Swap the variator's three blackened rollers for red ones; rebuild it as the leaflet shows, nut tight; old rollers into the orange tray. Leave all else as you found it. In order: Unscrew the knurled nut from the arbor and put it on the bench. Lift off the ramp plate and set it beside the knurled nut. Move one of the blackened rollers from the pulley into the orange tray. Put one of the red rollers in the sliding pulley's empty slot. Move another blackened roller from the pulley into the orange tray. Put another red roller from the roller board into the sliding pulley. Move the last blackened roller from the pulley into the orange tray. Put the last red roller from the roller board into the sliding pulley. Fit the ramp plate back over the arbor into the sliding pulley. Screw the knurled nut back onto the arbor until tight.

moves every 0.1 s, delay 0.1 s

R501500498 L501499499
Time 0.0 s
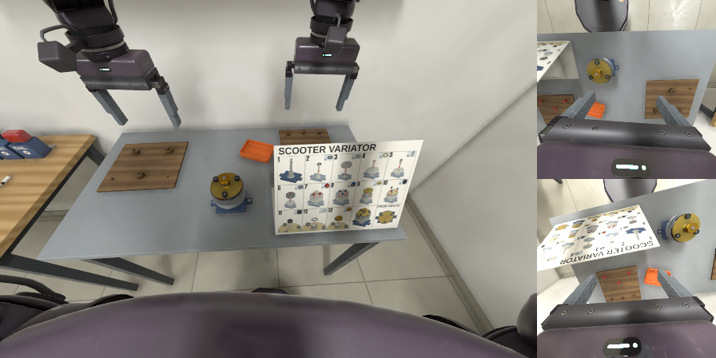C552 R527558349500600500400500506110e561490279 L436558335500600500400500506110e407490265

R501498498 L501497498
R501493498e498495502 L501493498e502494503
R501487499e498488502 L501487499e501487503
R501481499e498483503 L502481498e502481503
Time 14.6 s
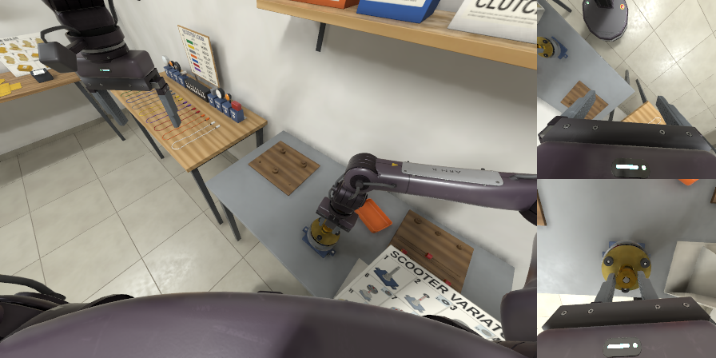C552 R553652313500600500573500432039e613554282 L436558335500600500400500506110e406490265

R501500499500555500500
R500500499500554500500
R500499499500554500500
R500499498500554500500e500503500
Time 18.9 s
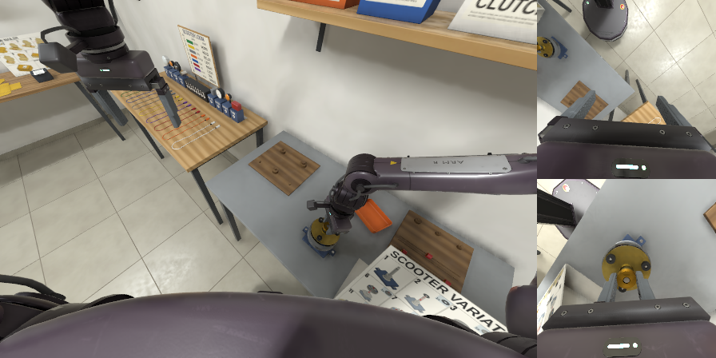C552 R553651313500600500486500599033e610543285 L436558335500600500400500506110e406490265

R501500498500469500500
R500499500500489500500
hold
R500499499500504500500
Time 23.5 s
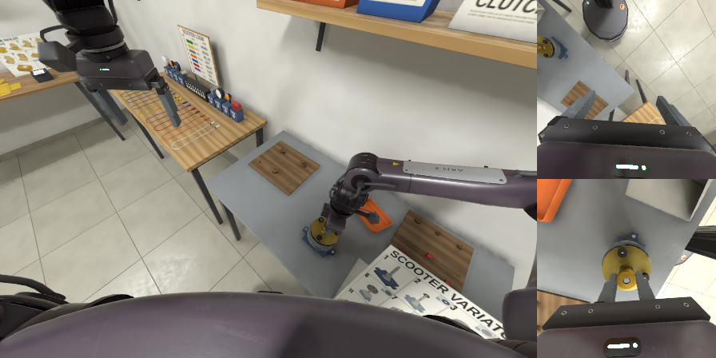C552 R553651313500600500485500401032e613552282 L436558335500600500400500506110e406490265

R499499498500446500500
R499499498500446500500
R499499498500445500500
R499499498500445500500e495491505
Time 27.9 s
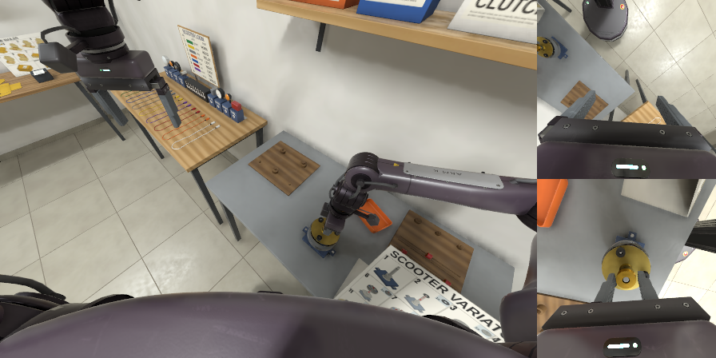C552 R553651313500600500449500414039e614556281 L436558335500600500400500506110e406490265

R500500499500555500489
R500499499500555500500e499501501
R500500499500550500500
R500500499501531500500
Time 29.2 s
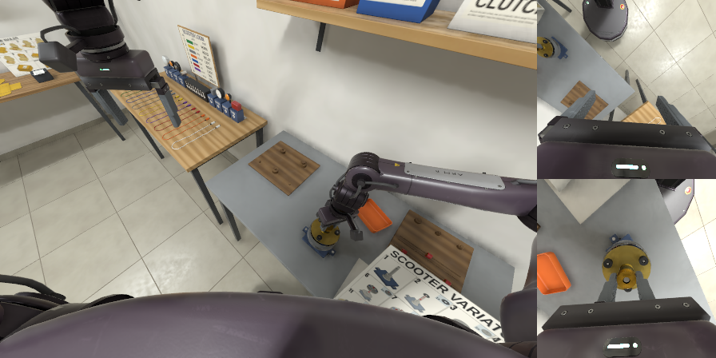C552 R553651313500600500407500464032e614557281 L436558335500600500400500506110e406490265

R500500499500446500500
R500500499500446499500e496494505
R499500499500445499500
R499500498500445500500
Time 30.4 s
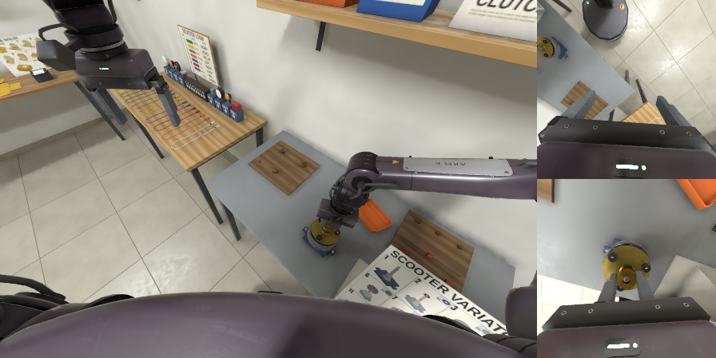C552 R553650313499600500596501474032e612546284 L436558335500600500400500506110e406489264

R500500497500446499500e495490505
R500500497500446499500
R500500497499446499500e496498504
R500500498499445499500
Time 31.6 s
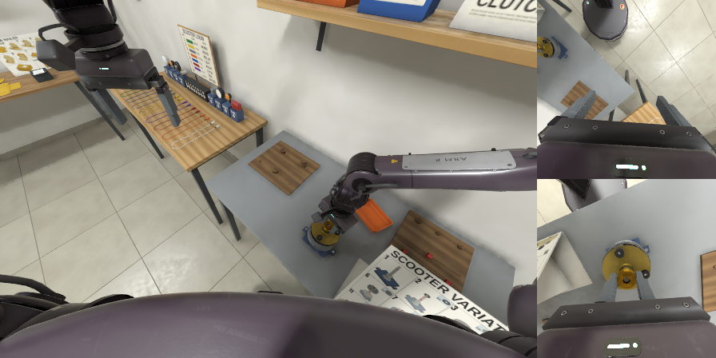C552 R553650313500600500444500583032e610541285 L436558335500600500400500506110e407489265

R501500499500499500500
R501500499500504500500
R501500499500523500500
R500499499500542500500e501505500
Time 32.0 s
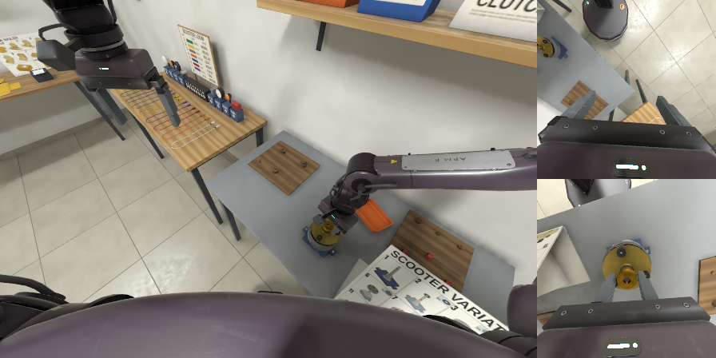C552 R553650313500600500447500585039e609540286 L436558335500600500400500506110e407489265

R500499499500550500500
R499499499500552500500
R500500499500553500500
R500500499501552500500
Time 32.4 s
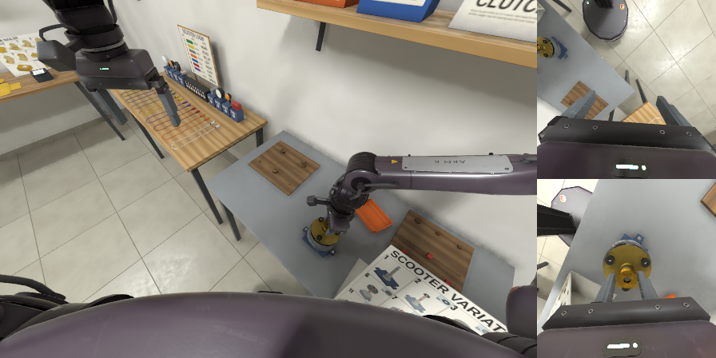C552 R553650313500600500520500598039e611544285 L436558335500600500400500506110e406490265

R500499499501552500500e500506500
R500499499500552500500
R500500499500552500500
R500500499500552500500
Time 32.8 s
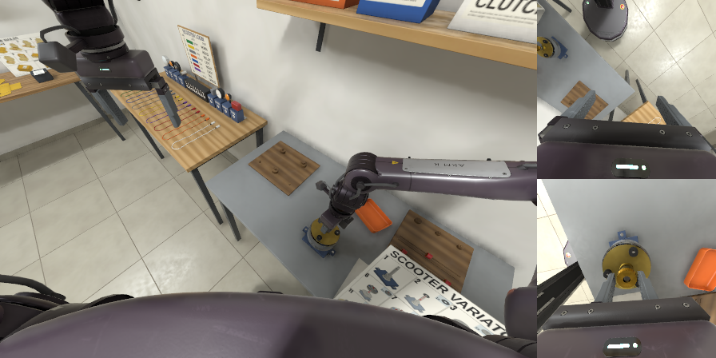C552 R553650313500600500584500554039e612547284 L436558335500600500400500506110e406490265

R500499499500552500500e501506499 Le502500502
R500499499500552500500
R500499499501552500500
R500500498500552500500
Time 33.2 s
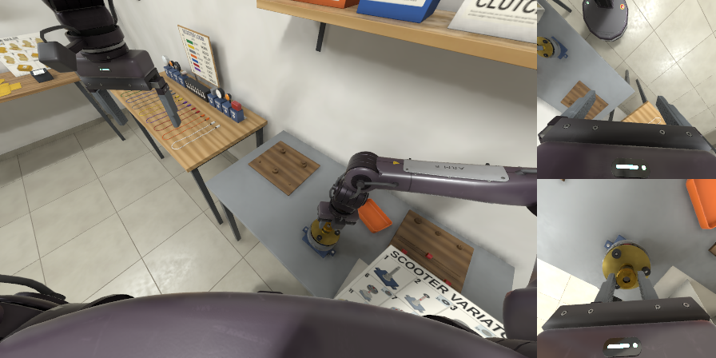C552 R553650313500600500597500477039e613551283 L436558335500600500400500506110e406490264

R500500498500552500500e500505500
R500499499500552500500
R500499499500552500500
R500500499500552500500
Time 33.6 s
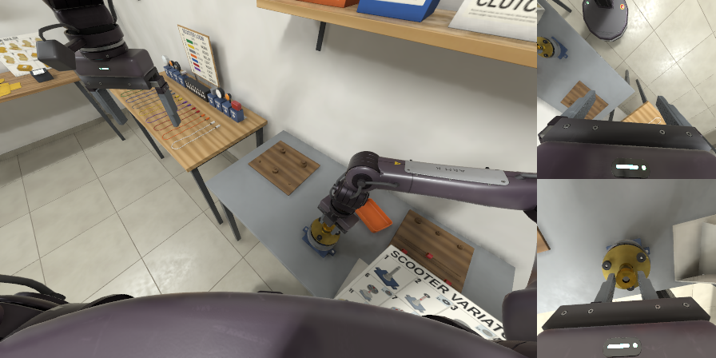C552 R553650313500600500542500409039e614554281 L436558335500600500400500506110e407489264

R500500499500552500500e498504501
R500499499500552500500
R500499499500552500500e498504501
R500500499500552500500e498496503
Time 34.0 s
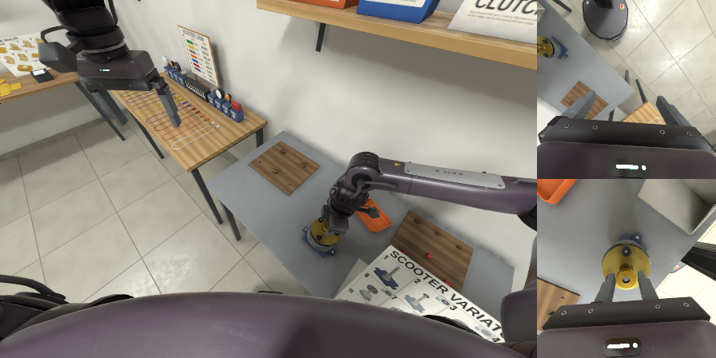C552 R553650313500600500474500404039e614556281 L436558335500600500400500506110e406490265

R500499499500552500500
R500499499500552500500
R500500498500552500500e499502501
R500500499500552500486e497495504
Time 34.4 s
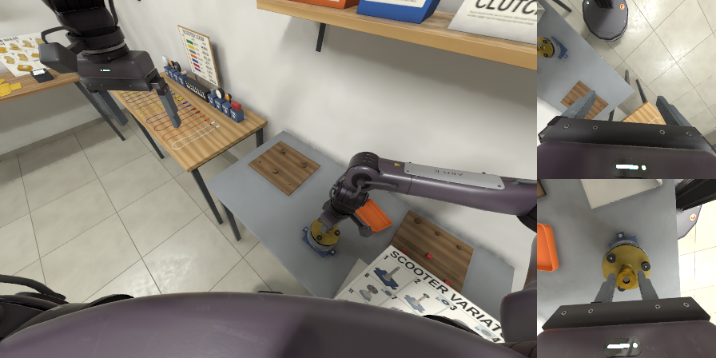C552 R553651313500600500412500452039e614557281 L436558335500600500400500506110e406490265

R500499499500552500500
R500499499500548500500
R500500499500530500500
R500499499
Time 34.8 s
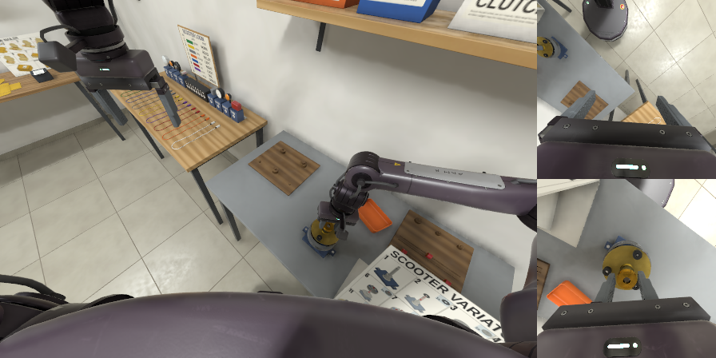C552 R553650313500600500403500522037e614556281 L436558335500600500400500506110e406490265

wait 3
R500499499500500500490
hold
hold
R500499499500477500500e497494504
R500499499500454500500
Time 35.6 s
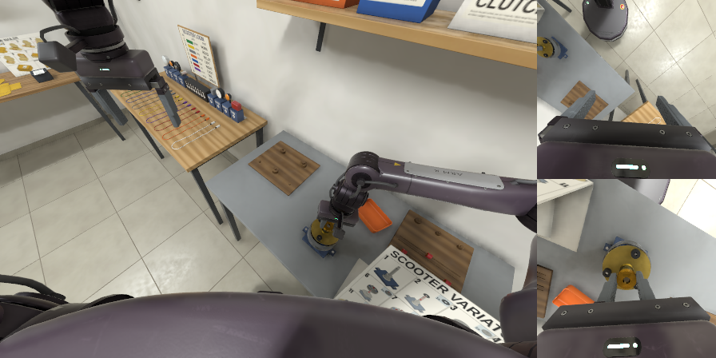C552 R553650313500600500403500526033e614557281 L436558335500600500400500506110e406490265

R500499499500447500500
R500499499500446500500
R500499499500446500500e497492504
R500499499500446500500
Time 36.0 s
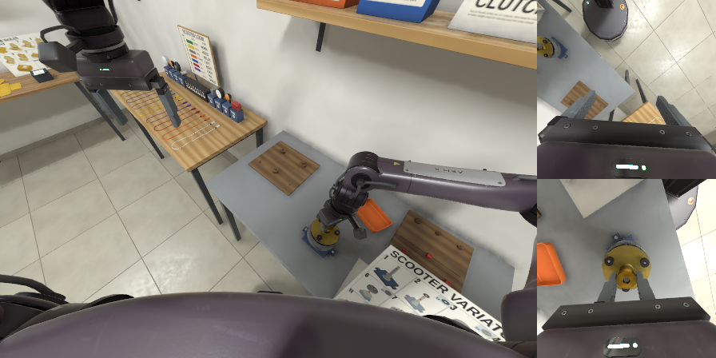C552 R553650313500600500412500452033e614554282 L436558335500600500400500506110e406490265

R500499499500446500500
R500499499500445500500e498493503
R499499498500445500500
R499499498500446500500
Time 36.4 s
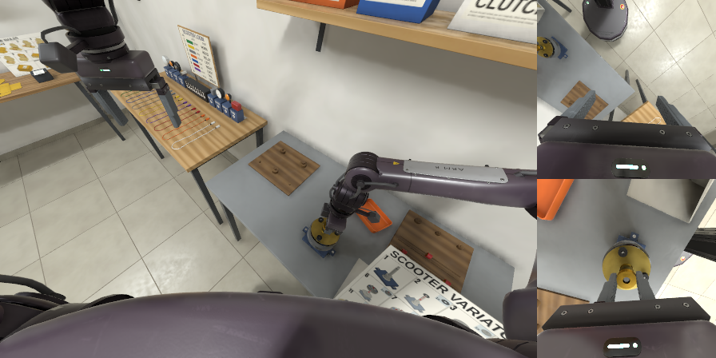C552 R553650313500600500476500403033e613551283 L436558335500600500400500506110e406490265

R499499498500446500500e497493504
R499499498500446500500
R499499498500446500500e496491504
R499499498500445500500
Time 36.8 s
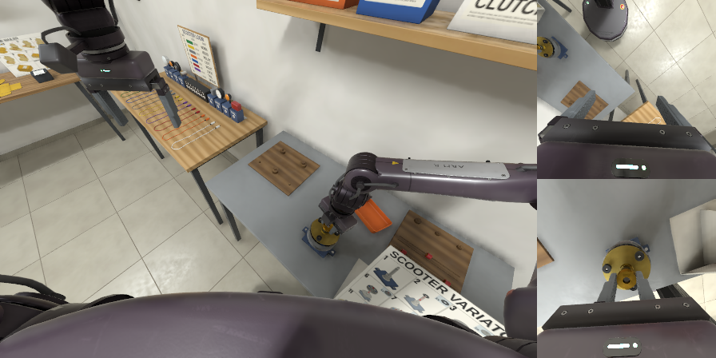C552 R553651313500600500564500423033e612547284 L436559335500600500400500506110e406490264

R500499498500445500500
R500499498500446500500e495492504
R500499498500446500500
R500499497500446500500
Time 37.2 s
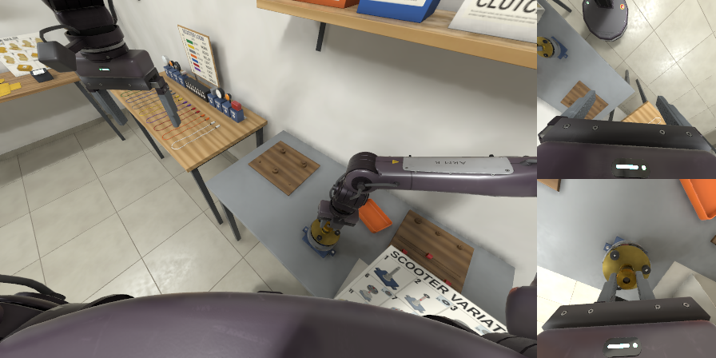C552 R553650313500600500600500496033e611543285 L436558335500600500400500506110e406489264

R500499497500446500500e499499501
R500499498500446500500
R500498498500445499500e500502501
R500498498500445499500
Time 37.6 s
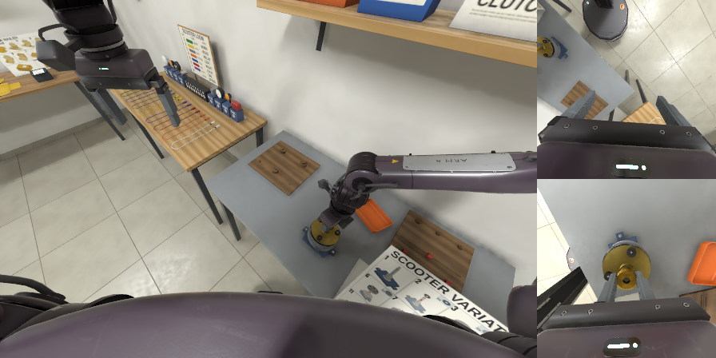C552 R553650313499600500577500563033e610542285 L436558335500600500400500506110e406489264

R501498498500446500500
R500499498500446500500e499500501
R501499498500446500500e500503500
R501499499500446500500
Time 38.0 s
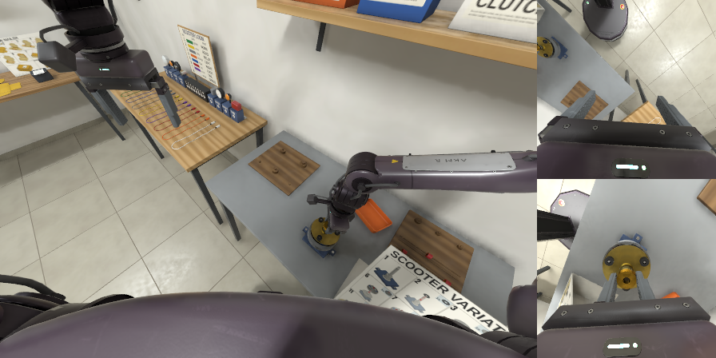C552 R553650313500600500494500600033e611543285 L436558335500600500400500506110e406490264

R501498499500446500500
R500498499500450499500
R500499499500469499500
R500499499
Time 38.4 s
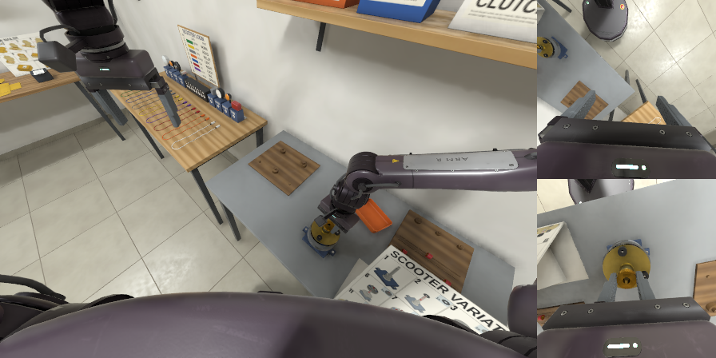C552 R553649313500600500427500568033e609540286 L436558335500600500400500506110e406490265

hold
R500499499500500500500
R500498499
R500491499
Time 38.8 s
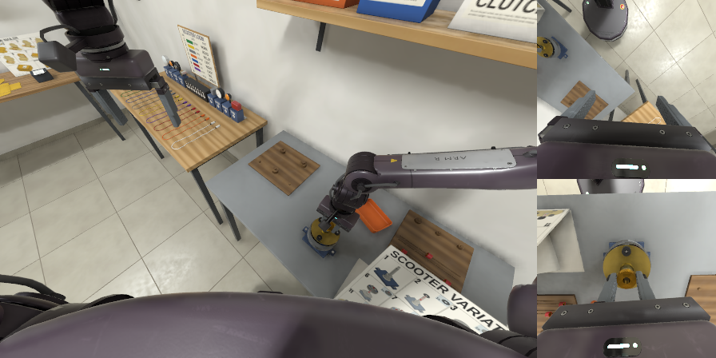C552 R553649313500600500425500566033e609540286 L436558335500600500400500506110e406490264

R501484501500502500500
R502483509500505500500
R504486519500508500500
R506499532500511500500
